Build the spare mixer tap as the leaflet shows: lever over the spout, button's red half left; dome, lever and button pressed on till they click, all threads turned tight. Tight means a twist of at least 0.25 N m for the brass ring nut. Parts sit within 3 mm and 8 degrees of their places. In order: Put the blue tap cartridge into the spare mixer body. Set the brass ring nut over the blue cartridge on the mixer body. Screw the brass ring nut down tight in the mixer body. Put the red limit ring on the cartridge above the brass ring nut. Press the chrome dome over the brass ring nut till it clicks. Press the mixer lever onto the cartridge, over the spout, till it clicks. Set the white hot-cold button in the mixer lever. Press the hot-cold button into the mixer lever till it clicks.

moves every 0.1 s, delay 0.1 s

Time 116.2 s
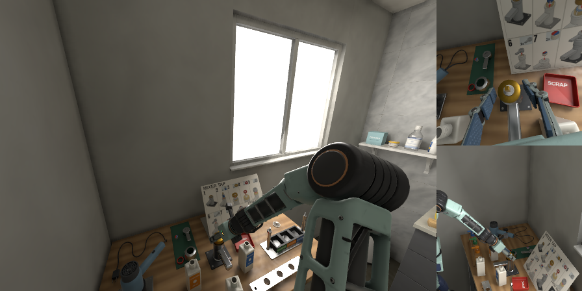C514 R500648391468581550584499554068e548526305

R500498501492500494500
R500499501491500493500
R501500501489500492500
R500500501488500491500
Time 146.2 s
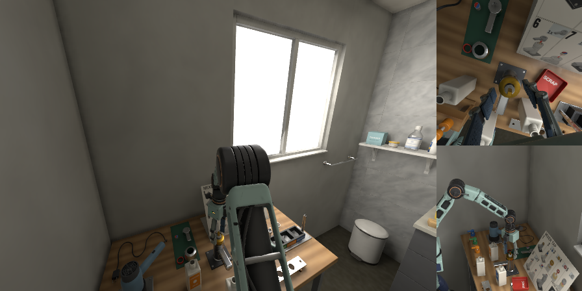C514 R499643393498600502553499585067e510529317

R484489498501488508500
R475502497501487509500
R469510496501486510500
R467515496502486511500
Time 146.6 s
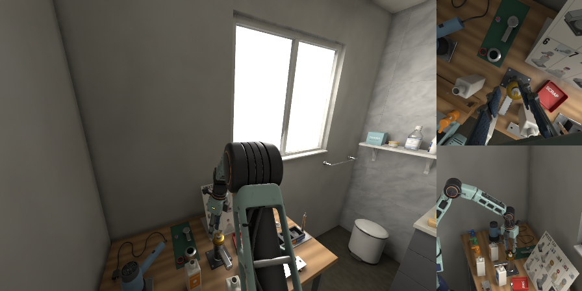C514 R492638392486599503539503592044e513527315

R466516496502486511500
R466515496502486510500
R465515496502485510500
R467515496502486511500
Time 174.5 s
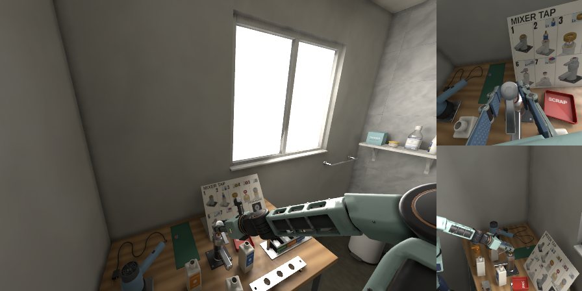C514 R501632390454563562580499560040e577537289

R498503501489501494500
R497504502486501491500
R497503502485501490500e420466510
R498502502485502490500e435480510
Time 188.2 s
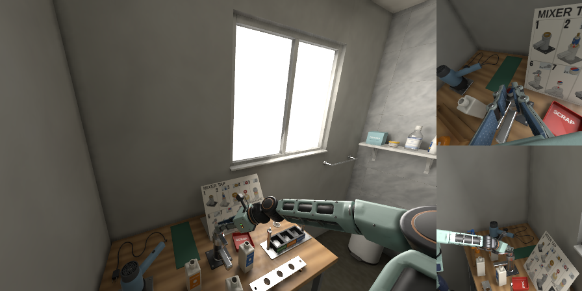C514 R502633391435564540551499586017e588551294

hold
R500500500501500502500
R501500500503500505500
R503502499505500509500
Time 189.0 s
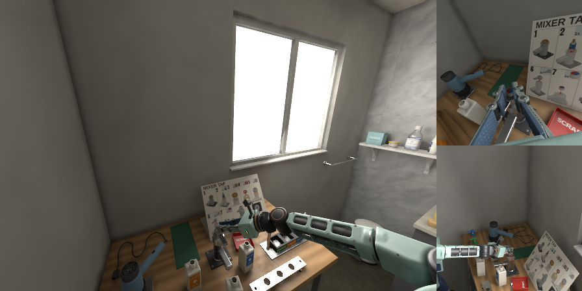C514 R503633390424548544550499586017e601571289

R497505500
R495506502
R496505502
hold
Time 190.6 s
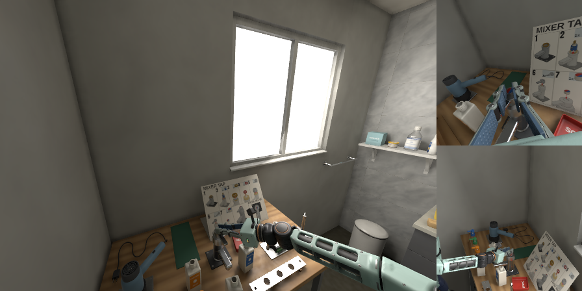C514 R502637392420536547550498586017e606588289

R501502502
R501499502
R501498501
hold
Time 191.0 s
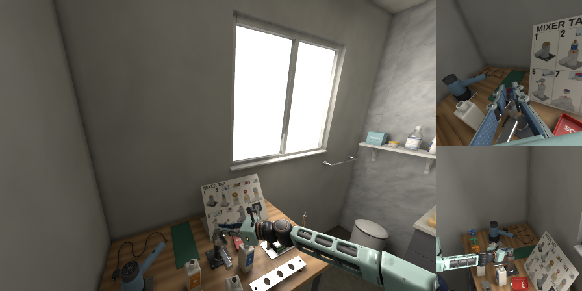C514 R502636391421539546550499587017e605584288

R501499501
hold
hold
R501496501
R501493501
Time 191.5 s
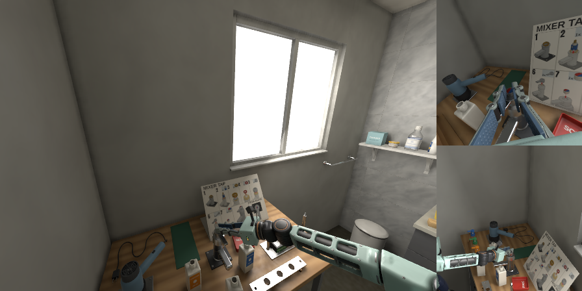C514 R502636391421540546550499587017e605583289

hold
hold
R500500500
hold
hold
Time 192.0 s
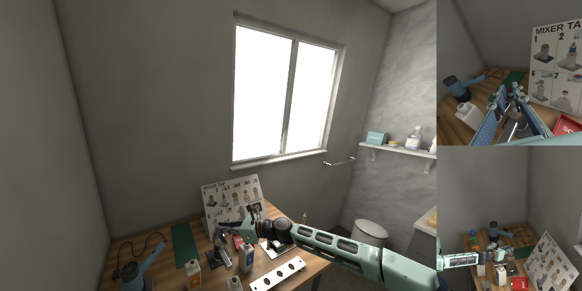C514 R502634391421540547550499586017e604582288

R503499499
R505498498500499500500e502506496
R503500498e502506497
R499504500500499500500
R496505501
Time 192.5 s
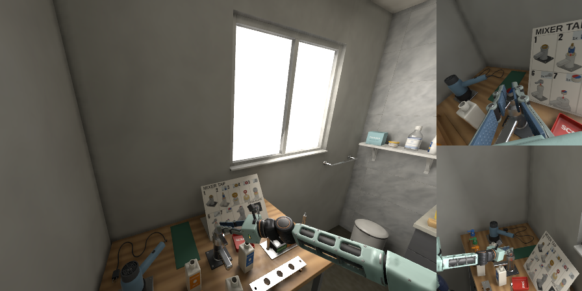C514 R504634390421540546550499587017e605583287

R497505501
R498503500
R499501500
hold
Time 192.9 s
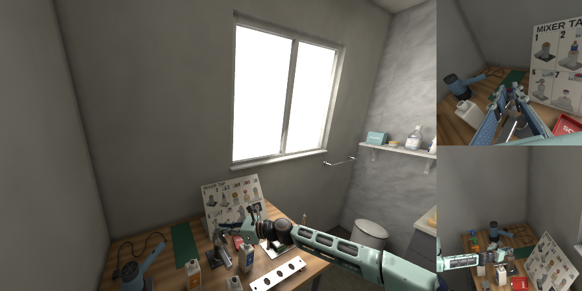C514 R502636391420540546549499587017e605584288

hold
hold
R500500500500500500510
hold
hold
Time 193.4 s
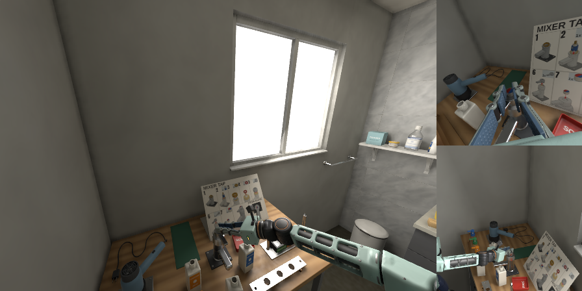C514 R502636391420540546549499587020e605584288

hold
hold
R500499500499500498500
R500499500497500496500
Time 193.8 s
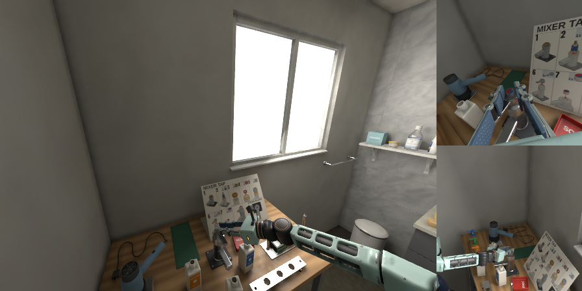C514 R502636391420540546549499587027e605584288

R499498501495500493500
R499497501494500490500
R499497501493500488500
R499497501493500488500
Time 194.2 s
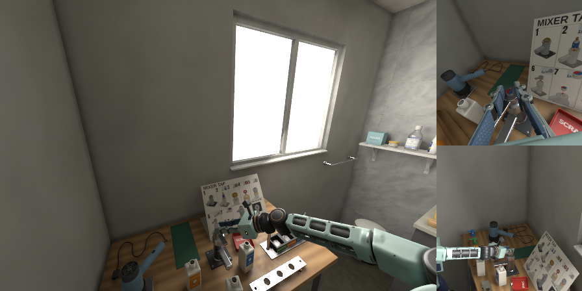C514 R502634391426553542549499587027e600570291

R500497501495500491500
R500498500497500495500
R500499500498500498500
hold
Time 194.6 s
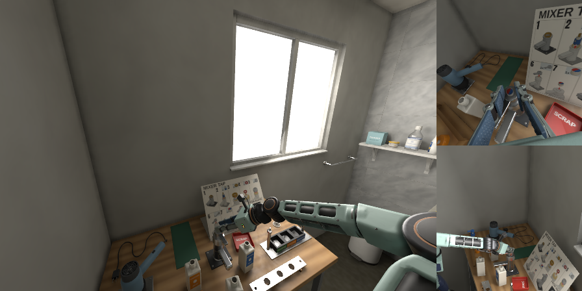C514 R502633391433563538549500587027e590555295

hold
R501500500500500500483
hold
hold
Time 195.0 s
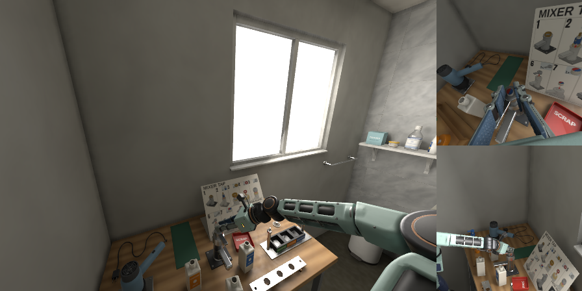C514 R502633391433564538549500587019e590554295

hold
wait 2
R499503500
R499506500
R500508500
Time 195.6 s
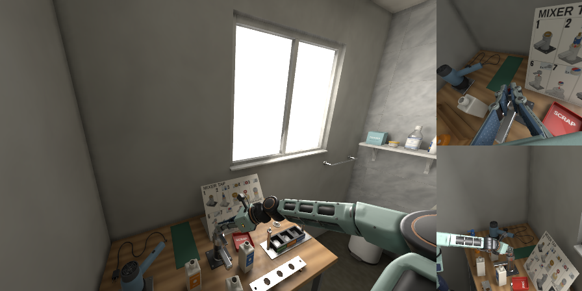C514 R502634391433564538549500587009e590554295

R500511500
R499513500
R499516500
hold
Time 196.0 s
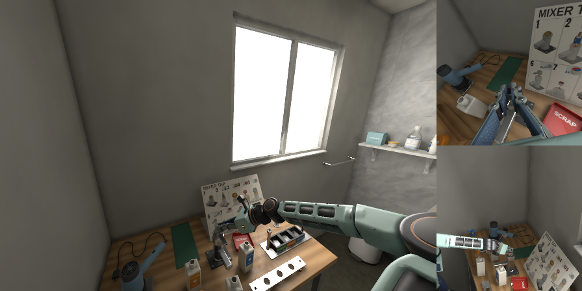C514 R502634392432562539549500587010e591556297

hold
hold
R499511501
R499507501
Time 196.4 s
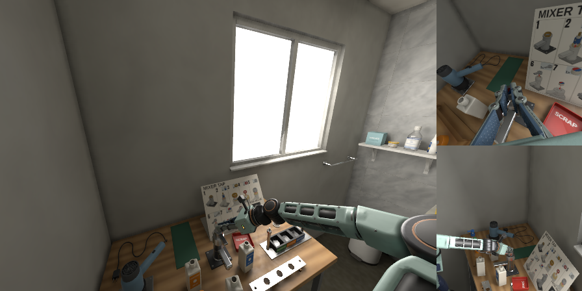C514 R502634392431562539549500587010e591557297

R499503501
R499499501
R499498501
R500499500
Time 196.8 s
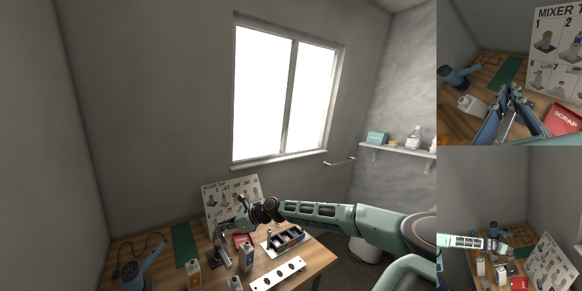C514 R502634391432563538549501587010e590555295

hold
hold
R500497500
R500494500
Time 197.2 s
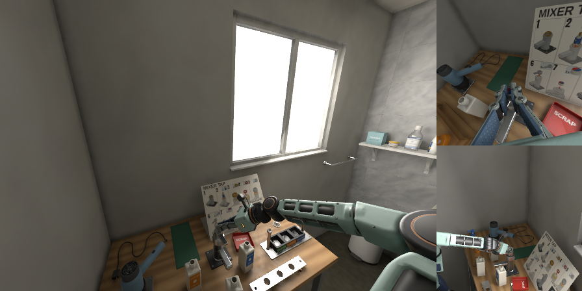C514 R502634391433564538549500587009e590554295

R500494500
hold
hold
hold
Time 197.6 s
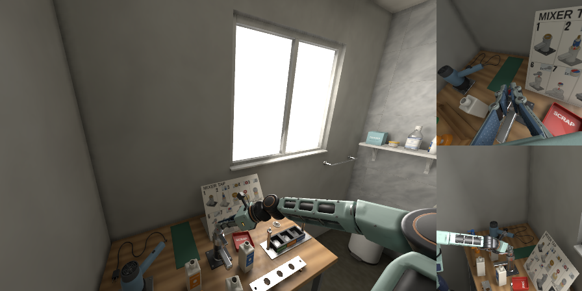C514 R502632391433564538549500587009e589553295

R500501500500500500523
hold
hold
hold
hold
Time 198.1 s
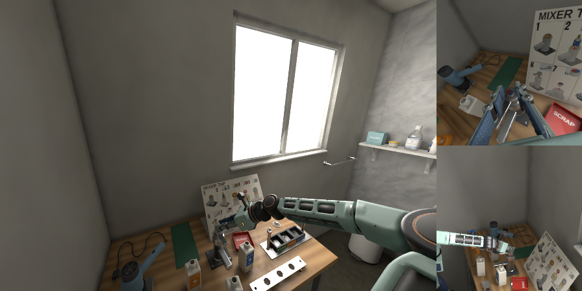C514 R502632391433564538549500587033e589553295

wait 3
R499503500
R498507500
R497509501
R497508501
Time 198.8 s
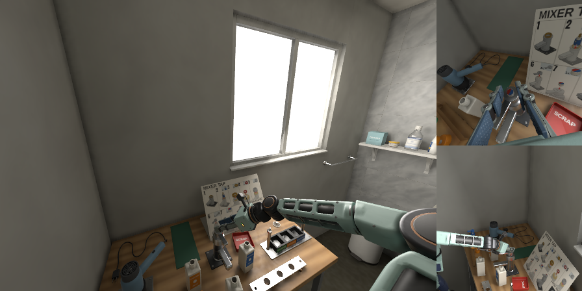C514 R502633391433564538549500587032e589553295

hold
hold
hold
R500500500500500500477
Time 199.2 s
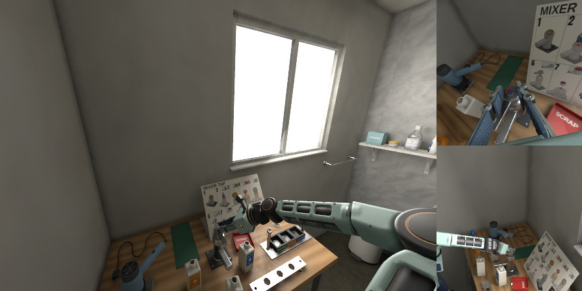C514 R501635391433564538549500587032e589554297

hold
hold
hold
hold
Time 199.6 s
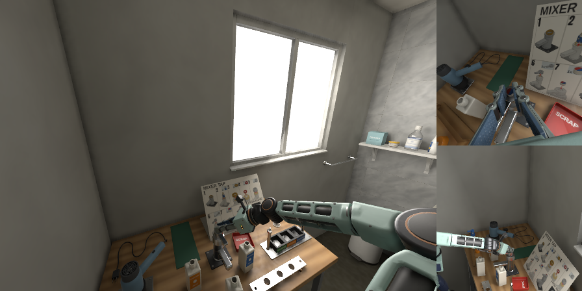C514 R501635391433564538549500587017e589554297

hold
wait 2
R500499500
R500498500
R500498500
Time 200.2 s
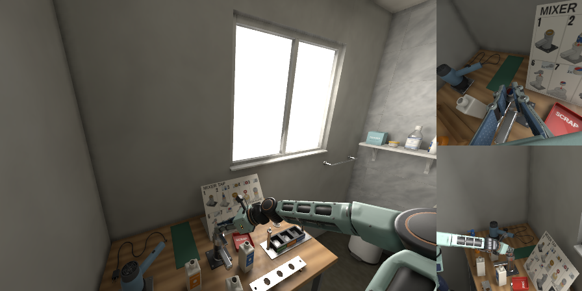C514 R501635391433564538549500587016e589554297

hold
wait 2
R500501501
R499502501
R499503500e503504501
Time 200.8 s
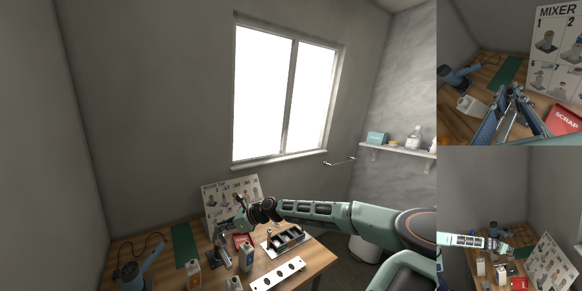C514 R501635391433564538549500587016e589554297

R500503501
R500504501
hold
hold
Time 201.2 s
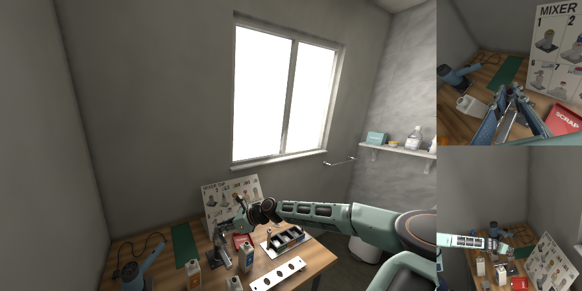C514 R501635392432563538549500587016e590555297

R500507501
R500511501
R500514501
R500517501
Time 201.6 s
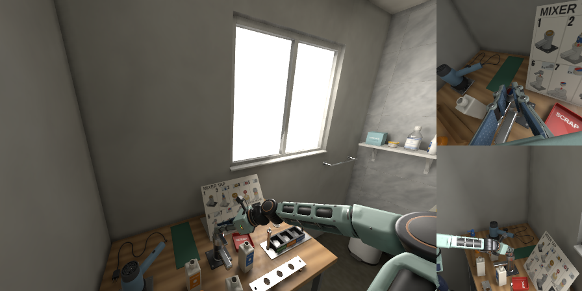C514 R501636392432563538549500587016e590556298

hold
hold
R499512501
R499507501
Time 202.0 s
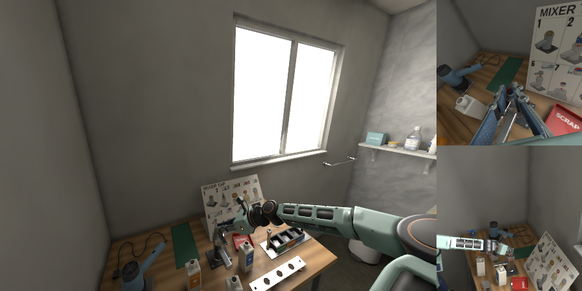C514 R501636393431561539549499587017e591558298

R500502501
R500498501
hold
R500497501
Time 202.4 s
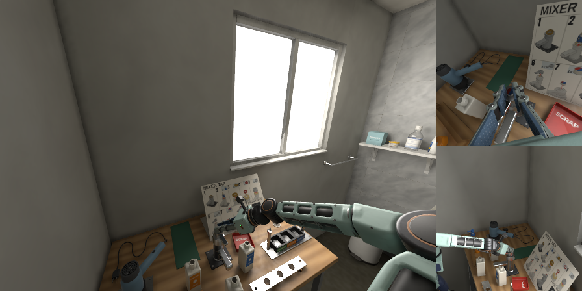C514 R501636391433564538549500587017e590555296

hold
hold
R500499501500500500515
R501499500
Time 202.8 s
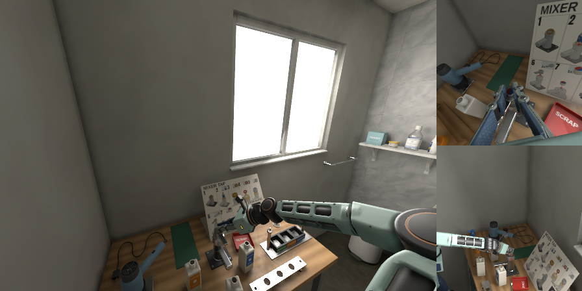C514 R501636391433564538549500587017e589554297

R503496499
R506491497500500501500
R510481494
R515473491e503492476
